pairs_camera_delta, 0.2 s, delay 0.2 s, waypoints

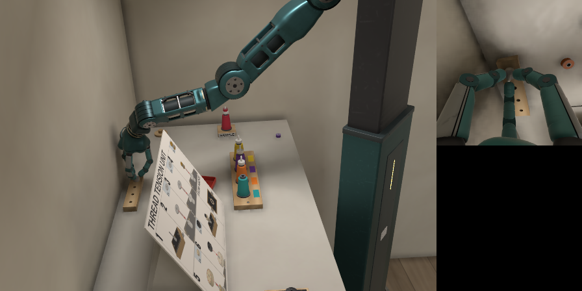R -266 88 1491, -4 88 48, 72 36 -59, 14, tips 0 -15 152, 13 8 153, -14 8 152. Base. Camera 822, -6 -88 -48

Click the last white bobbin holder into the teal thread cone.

position x=+0 y=+0 z=+0 rotation rx=-0.1 ry=+0.5 rz=+0.5 grip=-7 thumb thumb_x=+0 thumb_y=+4 thumb_z=+0 index index_x=-5 index_y=-3 index_z=+0 middle middle_x=+4 middle_y=-2 middle_z=+0 | base forward=+1 left=+0 turn_left=+0.0
